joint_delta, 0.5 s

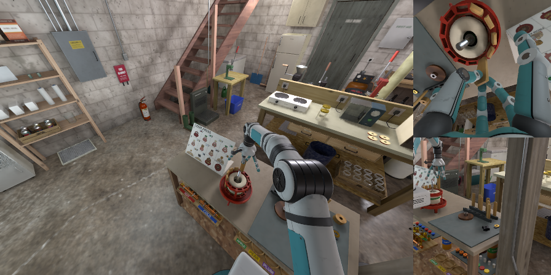R joints -39 51 64 -1 66 29, 591 429 267, 0 -3 -100, 98 19 -1, 8, tips 0 -12 146, 89 -29 145, 7 10 146, -7 9 147, -95 -31 143. Torso joints 799. Base. Camera 7 245 954, 57 49 -66, 65 -76 0

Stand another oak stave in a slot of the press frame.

R499554503499443502492t500511494i500500500m497493496r505491495l500500500 B500500500
